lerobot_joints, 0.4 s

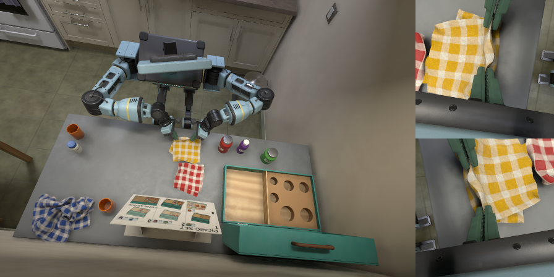R joints 134 20 -90 116 -105 63 9, 473 67 41, 27 47 -84, 96 -4 29, 3. L joints 148 62 -106 130 -83 52 -29, 470 160 42, 23 -49 -84, -96 3 -28, 3. Torso joints 227. Base. Camera 978 135 1111, -44 10 -90, -6 99 13
{"right_j1.pos": 133.9, "right_j2.pos": 20.4, "right_j3.pos": -90.4, "right_j4.pos": 116.0, "right_j5.pos": -105.0, "right_j6.pos": 62.5, "right_j7.pos": 8.6, "right_grip.pos": 2, "left_j1.pos": 147.6, "left_j2.pos": 61.7, "left_j3.pos": -106.1, "left_j4.pos": 129.7, "left_j5.pos": -83.2, "left_j6.pos": 52.3, "left_j7.pos": -29.0, "left_grip.pos": 3, "t1.pos": 226.8, "forward.pos": 0.0, "left.pos": 0.0, "turn_left.pos": 0.0}

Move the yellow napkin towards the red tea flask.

{"right_j1.pos": 132.6, "right_j2.pos": 20.1, "right_j3.pos": -91.9, "right_j4.pos": 120.6, "right_j5.pos": -110.1, "right_j6.pos": 63.1, "right_j7.pos": 14.3, "right_grip.pos": 0, "left_j1.pos": 147.3, "left_j2.pos": 64.1, "left_j3.pos": -108.5, "left_j4.pos": 135.1, "left_j5.pos": -88.5, "left_j6.pos": 50.3, "left_j7.pos": -25.7, "left_grip.pos": 4, "t1.pos": 225.7, "forward.pos": 0.0, "left.pos": 0.0, "turn_left.pos": 0.0}
